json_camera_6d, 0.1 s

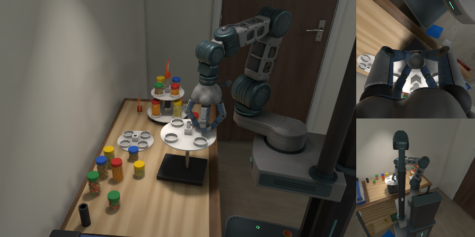R 95 18 1147, -2 87 49, -20 48 -86, 41, tips 0 -28 156, 30 0 157, 0 32 157, -29 0 157. Base. Camera 806, 2 -86 -51
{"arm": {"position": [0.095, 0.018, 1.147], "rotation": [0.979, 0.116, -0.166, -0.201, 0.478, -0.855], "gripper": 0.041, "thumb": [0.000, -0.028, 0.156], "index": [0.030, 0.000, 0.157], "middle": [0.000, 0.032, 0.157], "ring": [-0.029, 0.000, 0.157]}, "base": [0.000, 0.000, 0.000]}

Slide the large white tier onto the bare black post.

{"arm": {"position": [0.095, 0.046, 1.165], "rotation": [0.979, 0.119, -0.164, -0.201, 0.476, -0.856], "gripper": 0.026, "thumb": [0.000, -0.010, 0.148], "index": [-0.005, 0.004, 0.137], "middle": [-0.001, -0.005, 0.135], "ring": [0.003, 0.004, 0.139]}, "base": [0.000, 0.000, 0.001]}
